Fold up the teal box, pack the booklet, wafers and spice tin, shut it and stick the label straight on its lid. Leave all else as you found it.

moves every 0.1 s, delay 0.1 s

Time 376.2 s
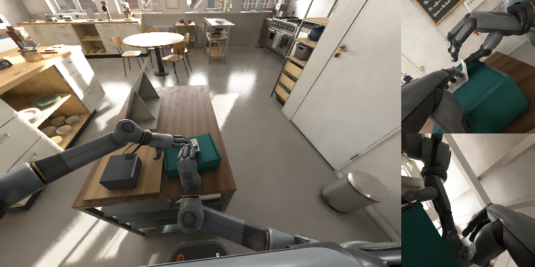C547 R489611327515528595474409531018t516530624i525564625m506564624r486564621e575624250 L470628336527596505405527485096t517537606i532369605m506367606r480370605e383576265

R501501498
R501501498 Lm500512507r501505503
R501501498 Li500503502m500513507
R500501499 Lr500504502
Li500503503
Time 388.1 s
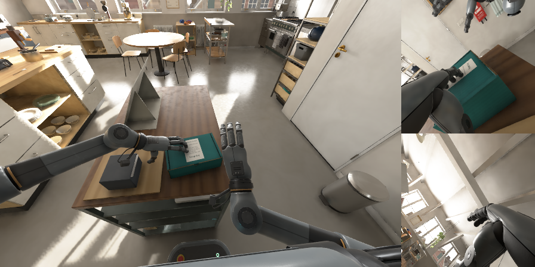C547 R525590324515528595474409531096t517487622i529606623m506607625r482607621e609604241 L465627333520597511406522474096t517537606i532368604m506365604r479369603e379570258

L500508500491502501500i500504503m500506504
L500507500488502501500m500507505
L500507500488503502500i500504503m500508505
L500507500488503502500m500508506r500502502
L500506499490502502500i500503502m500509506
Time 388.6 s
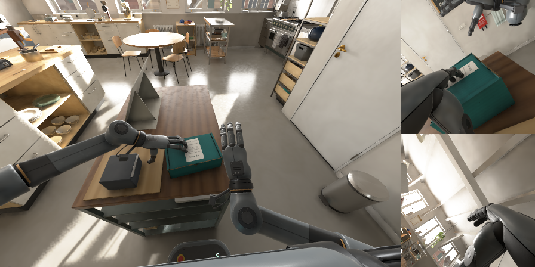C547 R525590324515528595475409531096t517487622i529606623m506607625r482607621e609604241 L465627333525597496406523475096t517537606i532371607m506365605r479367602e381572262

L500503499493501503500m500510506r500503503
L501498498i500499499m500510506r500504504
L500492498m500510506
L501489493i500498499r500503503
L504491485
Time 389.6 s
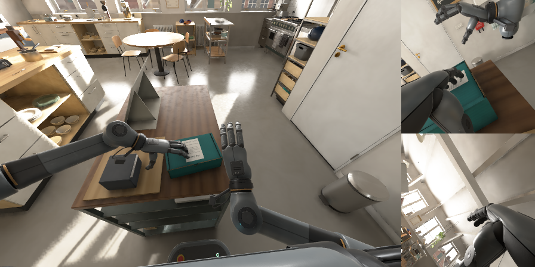C547 R525590324515528595475409531096t517487622i529606623m506607625r482607621e609604241 L468624322522597490405519474096t517537606i532370607m506370608r480370604e378567258

L500514499
L499513499500500501500
L500512500500500502500
L501510500502499503500m500504503r500504503
L501509500505499505500m500505504r501505504
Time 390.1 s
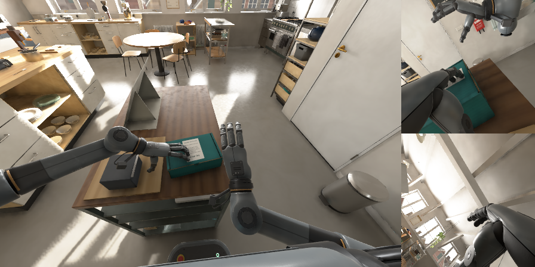C547 R525590324515528595474409531096t517487622i529606623m506607625r482607621e609604241 L468627322525597495406523474096t517537606i532370607m506365604r479366601e378570257

L501509500507498507500m500506505r501505504
L501508500508498507500r501505504
L500508500506498506500m500507506r501505504
L499507500503499506500m500508506
L499502501501499505500m500508506
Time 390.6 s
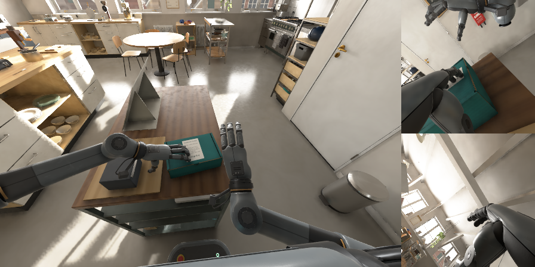C547 R525590324515528595475409531096t517487622i529606623m506607625r482607621e609604241 L468627322521597511406523475096t517537606i532369605m506366606r480370605e376567253

L499496501m500509506
L499491501i500502501r500502501
L499488500m500507504r500499499
L499490500i500499500m500503501r500497498
Li500499500m500497497
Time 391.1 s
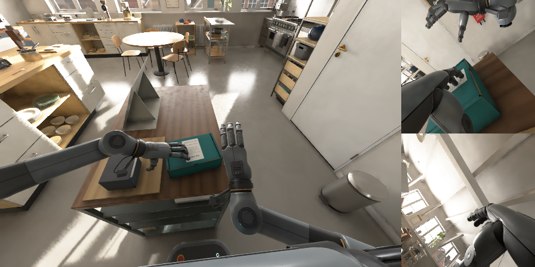C547 R525590324515528595475409532096t517487622i529606623m506607625r482607621e609604241 L468623322518598510405520474096t517537606i532371606m506375612r480371605e375563253

Lm500495496
Lm500495497
hold
L500496500499500501500
L499487500498501501500
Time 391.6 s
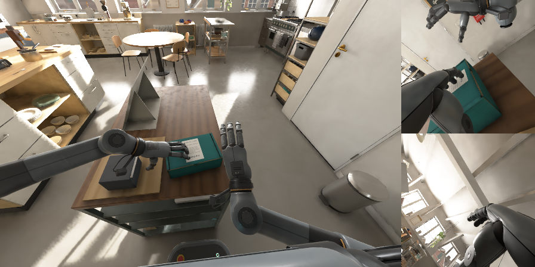C547 R525590324515528595475409532096t517487622i529606623m506607625r482607621e609604241 L468621322516598509405518474096t517537606i532370606m506369608r480370604e376562254

L497476500497501502500
L496466500496500502500
L492461500496500504500
L487459499496501505500
L482459497497500506500
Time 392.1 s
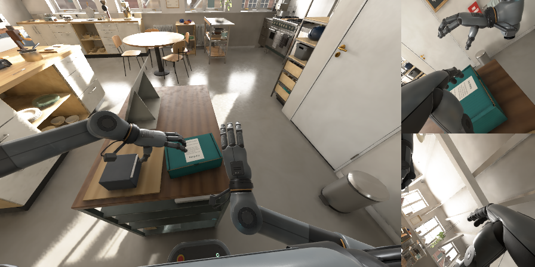C547 R525590324515528595475409532096t517487622i529606623m506607625r482607621e609604241 L464605321511599503404511474096t517537606i532370607m506369608r480370604e375553254

L480459497498500507500
L481464496498500507500
L485472498498500506500
L491482499
L496493500499500501500
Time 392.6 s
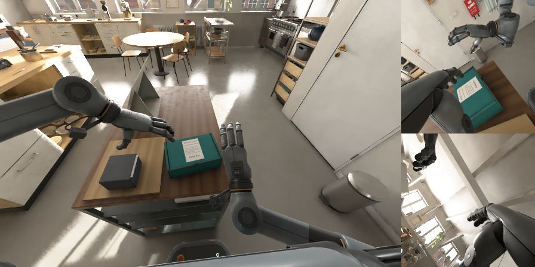C547 R525590324515528595475409532096t517487622i529606623m506607625r482607621e609604241 L455588320500600500404500474096t517537606i532370607m506369608r480370604e374544250

hold
hold
hold
hold
hold
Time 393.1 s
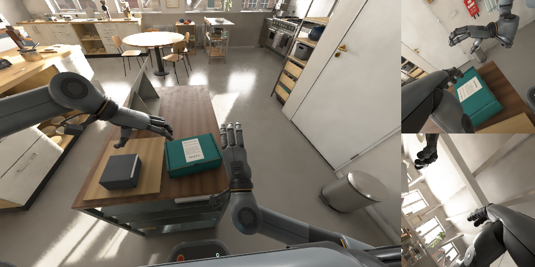C547 R525590324515528595475409532096t517487622i529606623m506607625r482607621e609604241 L455588320500600500404500474096t517537606i532370607m506369608r480370604e374543250

hold
hold
hold
hold
hold
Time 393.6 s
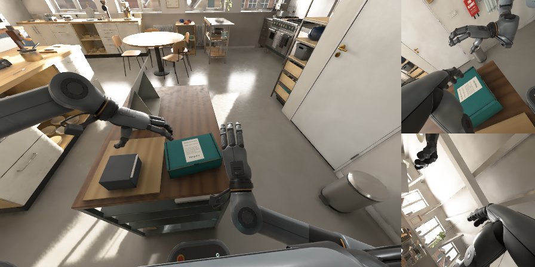C547 R525590324515528595475409532096t517487622i529606623m506607625r482607621e609604241 L455588320500600500404500474096t517537606i532370607m506369608r480370604e374544250

done
